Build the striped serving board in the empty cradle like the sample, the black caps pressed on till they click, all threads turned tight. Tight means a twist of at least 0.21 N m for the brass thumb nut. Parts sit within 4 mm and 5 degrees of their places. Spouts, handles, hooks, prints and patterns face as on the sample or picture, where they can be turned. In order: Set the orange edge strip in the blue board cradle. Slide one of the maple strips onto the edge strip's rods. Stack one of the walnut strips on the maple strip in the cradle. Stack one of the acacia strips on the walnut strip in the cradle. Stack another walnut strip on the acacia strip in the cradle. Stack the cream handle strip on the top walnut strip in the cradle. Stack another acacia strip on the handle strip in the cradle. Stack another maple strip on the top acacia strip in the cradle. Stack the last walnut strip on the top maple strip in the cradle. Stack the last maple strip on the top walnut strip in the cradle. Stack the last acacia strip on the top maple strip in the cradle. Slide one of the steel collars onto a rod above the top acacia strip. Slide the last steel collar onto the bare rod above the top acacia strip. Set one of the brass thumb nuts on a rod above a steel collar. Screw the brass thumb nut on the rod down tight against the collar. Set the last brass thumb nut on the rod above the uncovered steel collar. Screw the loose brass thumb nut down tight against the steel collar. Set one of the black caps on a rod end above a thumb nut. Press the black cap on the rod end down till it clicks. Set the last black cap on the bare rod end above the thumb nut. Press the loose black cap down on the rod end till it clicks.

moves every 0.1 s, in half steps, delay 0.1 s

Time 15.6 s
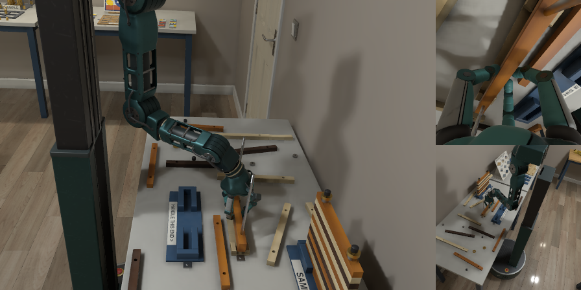C530 R522705503500600500400500493020t500475653i513508649m487507649e448639535

R457450496500500498500i489490492m511490492
R431464495i489489492m511489492
R407472491502500496500i489489492m510489492
R396478490502500496500i490488492m510488492
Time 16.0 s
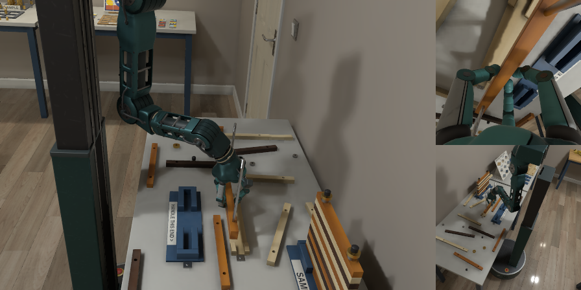C530 R513695503501600500400501493020t500475652i513508649m487507649e441638540

R401488492500500496500t500524488i490488492m510488492
R417498494i490487492m509488493
R435506495500500500500i491487493m509487493
R455518495500500500500i491487493m508487493
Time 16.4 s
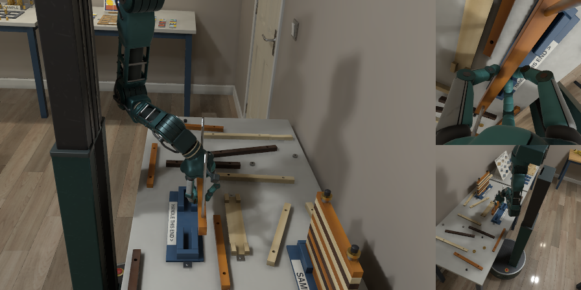C530 R492692501505600500400505493020t500475652i513508649m487507649e437634556

R472532497i492487493m508487493
R482536500500500500500i492487493m508487493
R492532499i492486493m507487494
R498520500t500525487i493486493m507487493
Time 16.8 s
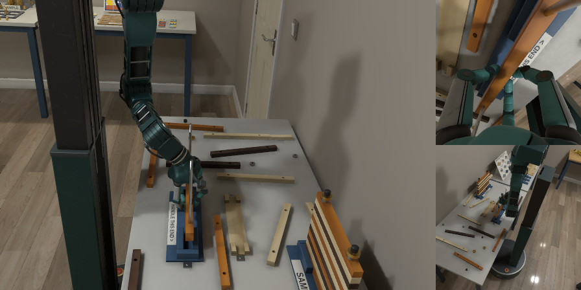C530 R485698501505600500400505493020t500475652i513508649m487507649e440634561

Ri493486493m507486493
R500500500i493486493m506486494
Ri494486493m506486494
Ri494486494m505486494
R500500500i495486494m505486494
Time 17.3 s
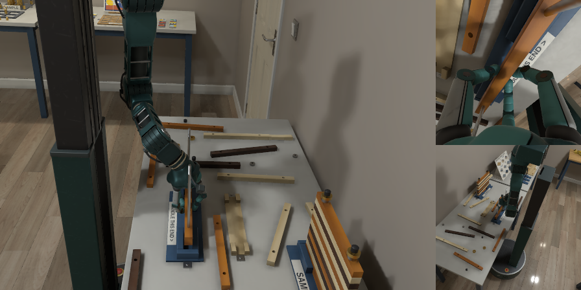C530 R484701501505600500400505493020t500475652i513508649m487507649e441634560

R500502498498500502500i495485494m504486495
R500506498496498502500i495485494m504486495
R500508498496498500500i496485494m504486495
R500508500496500498500i496485495m503485495
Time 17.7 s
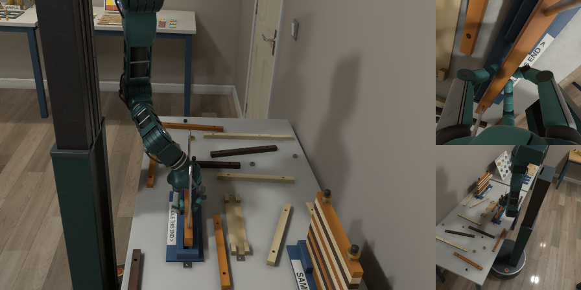C530 R484702500504600499400504492020t500475652i513508649m487508649e440634560

R500508500i496485495m503485495
R498508504i496485495m503485495
R498504504t500526486i496485494m503485495
R501502506502500500500i496485494m503485495
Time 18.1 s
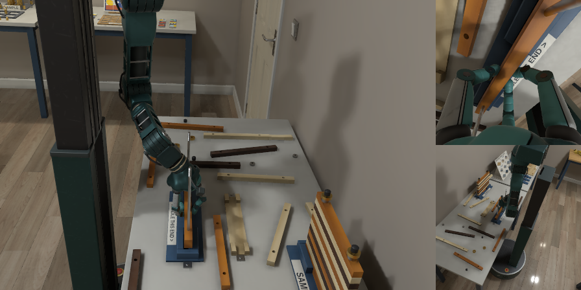C530 R484704501505600497400504492020t500475652i513508649m487508649e440633561

R500504504i496485494m503486495
R500506500502500500500i496485494m503485495
R500510498504500500500i496485494m503486495
R502510498i496485495m503485495
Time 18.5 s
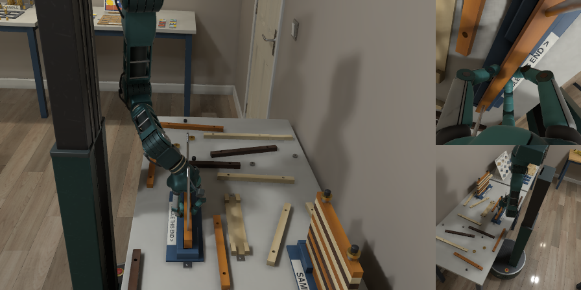C530 R484705501505600499400505492020t500475652i513508649m487508649e440634560

R502510498502500502500i496485495m504485495
R502510500i496485495m503485495
R502510498i496485495m503485495
R500510498i496485495m504485495
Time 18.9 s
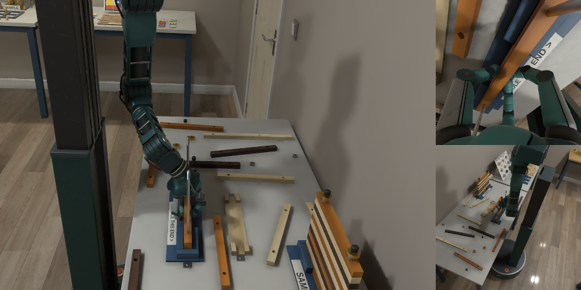C530 R484708501504600500400504493021t500475652i513508649m487508649e440634559

R500510498i496485495m503485495
R502510498i496485495m503485495
Ri496485495m503485495
R500500500i496485495m503485495
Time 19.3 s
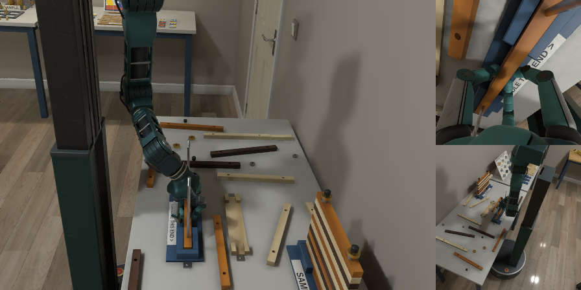C530 R484710501504600500400504493020t500475652i513508649m487508649e441634558

Ri496485495m503485495
Ri496485495m503485495
R500502500t500516492i497491497m502492497
Rt500503499i500498500m500498500
Rt500499500i501500500m499500500
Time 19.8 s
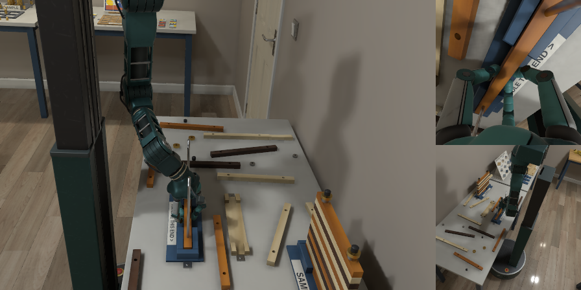C530 R484710501504600500400504493021t500474652i513508649m487508649e441634558

Rt500499500i502501500m498501500
Rt500499500i502501500m498501500
Rt500499499i503502500m497502500
R502500500t500493500i511506502m489506502
Rt500492500i514508503m486508503
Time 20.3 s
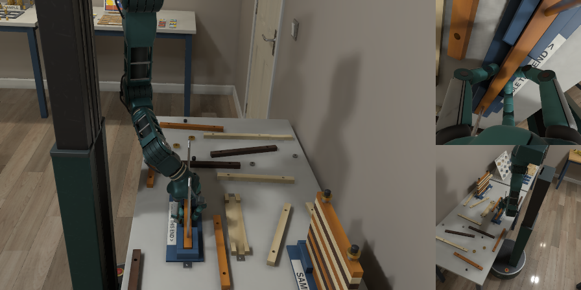C530 R484710501504600500400504492027t500471652i516509649m484509649e441634558

Rt500495501i513507503
Rt500500501i506503502
R500494500t500502500m498501501
R500478500
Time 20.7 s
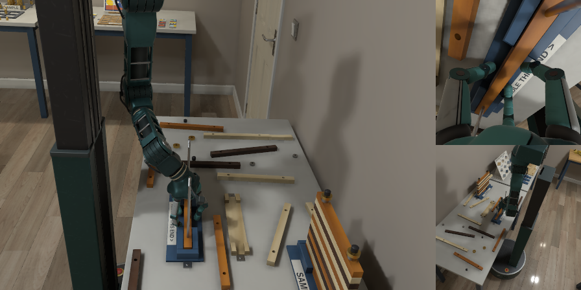C530 R484710501504600500400504492051t500466653i529517652m471516652e441634558

R502460502
R508442501500498500500
R524430500500494500500
R550426501500488500500
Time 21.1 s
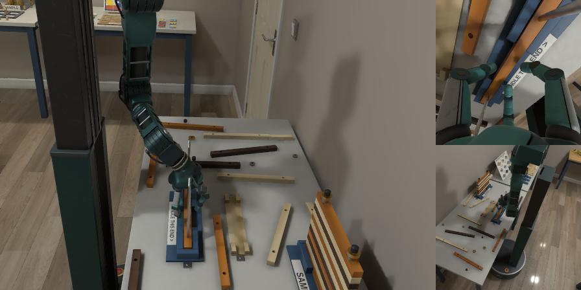C530 R486700501504600500400504491050t500467652i529517653m471517652e440634559

R572424501500482502500
R589426501500478502500
R599426500500478502500
R600426500500478500500
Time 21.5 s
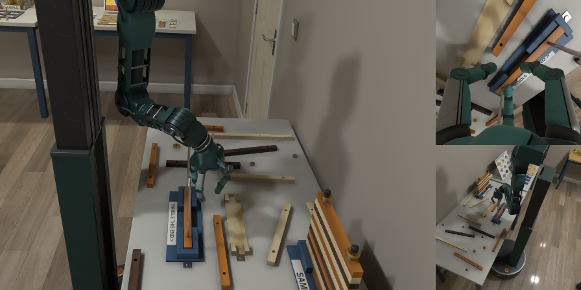C530 R505681501502600500403502475050t500467652i529517653m471517652e442638543

R600428500500476500500
R603430502500476500500
R603432502502476500500
R602432500502476502500
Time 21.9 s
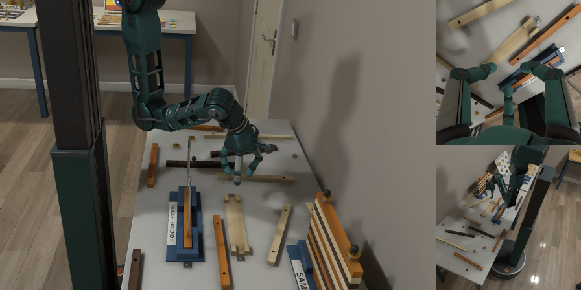C530 R525667501502600499408501460050t500467652i529517653m471517652e456638530

R602432500500476502500
R603432502500476500500
R599432502500478500500
R593438501500478500500
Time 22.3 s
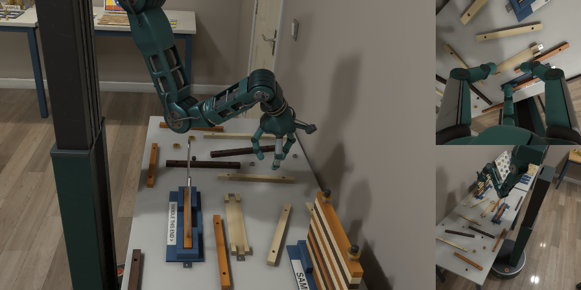C530 R548652501500600500417500444050t500467652i529517653m471517652e480632518

R582446500500480500500
R568454499500484498500
R550464501500488498500
R534476501500492500500
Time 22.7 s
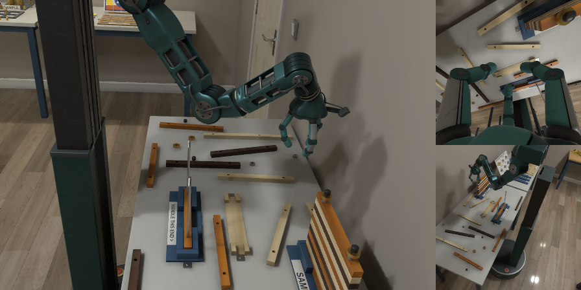C530 R565641501500600500426500433050t500467652i529517653m471517652e499620512

R520486500502496500500
R508492501
hold
R500500500
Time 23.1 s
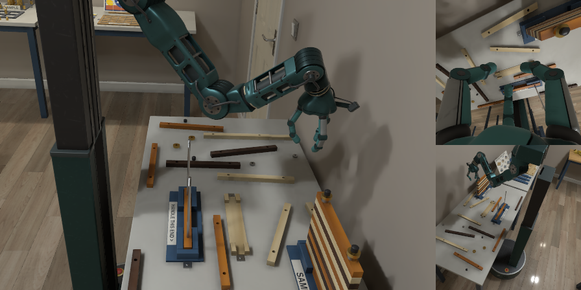C530 R568638501500600501428500431050t500467652i529517653m471517652e504616510

hold
R500504500
R500512500e500512500
R500526500e500528500
R500540500e500540500
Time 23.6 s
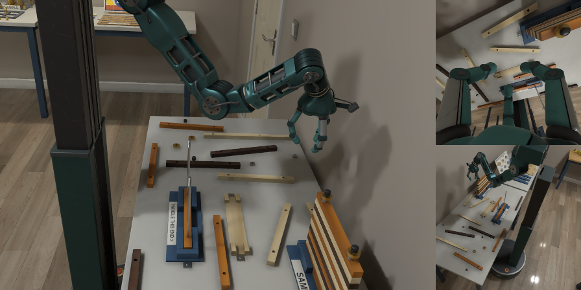C530 R568640501500600500428500431050t500467652i529517653m471517652e504619510

R500548500e498544502
R500552500e496546502
R500546500e498544502
R500540500e500542500
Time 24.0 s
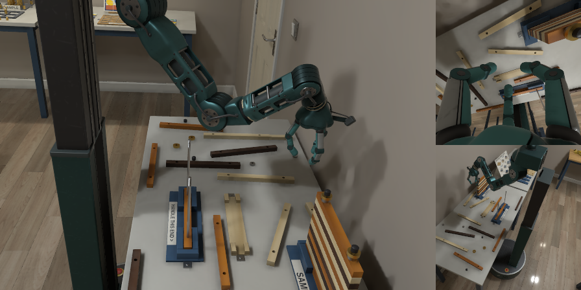C530 R568651501500600501428500431050t500467652i529517653m471517652e504629511

R500538500e500540500
R500538500e500540500
R500542500e500542500
R500540500e500542500
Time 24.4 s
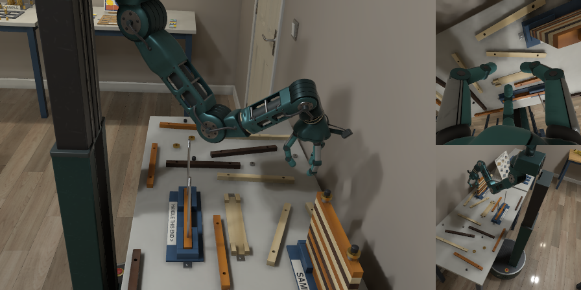C530 R568659501500600500428500431050t500467652i529517653m471517652e504635511

R500530500e504538500
R500514500e504524500
hold
hold
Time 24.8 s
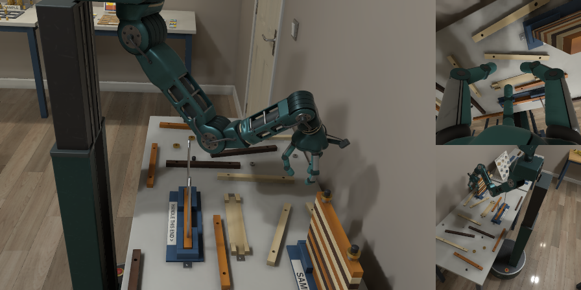C530 R568665501500600500428500431050t500467652i529517653m471517652e504643510

hold
hold
R502504500
R512514501498508500500
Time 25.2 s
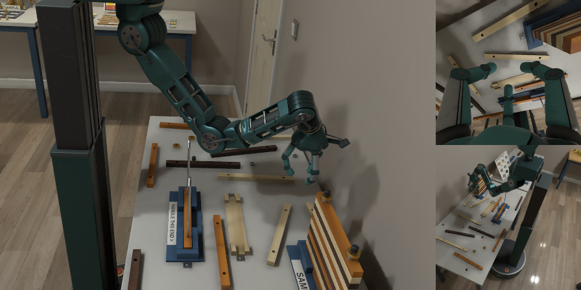C530 R568665501500600500428500431050t500467652i529517653m471517652e504643510

R524526504498518500500
R543546508500530500500
R559562506500540500500
R568572499498546498500
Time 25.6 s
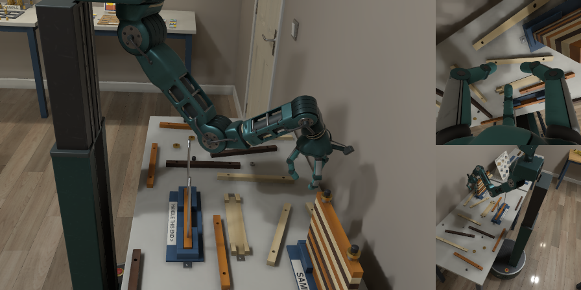C530 R575673501499600500417500445050t500467652i529517653m471517652e506643513

R567576491498548496500
R552570481498542498500
R537562472498536498500
R521560472500526498500
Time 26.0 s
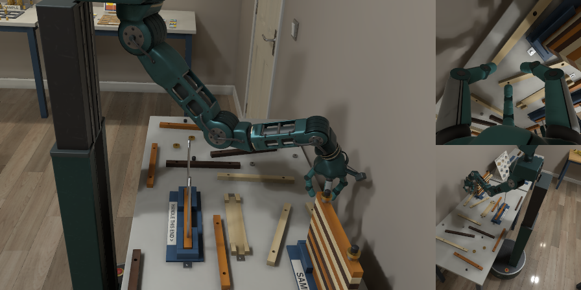C530 R587687499499600499404499471050t500467652i529517653m471517652e509640515

R508560477500514498500
R501548488500506498500
R500532496
R500516500
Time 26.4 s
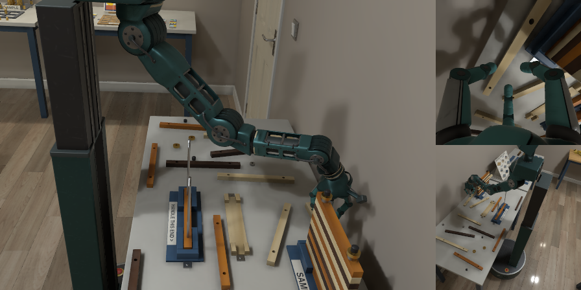C530 R590699495499600500401499484050t500467652i529517653m471517652e511638513

R500506500
hold
hold
R498512500500502500500
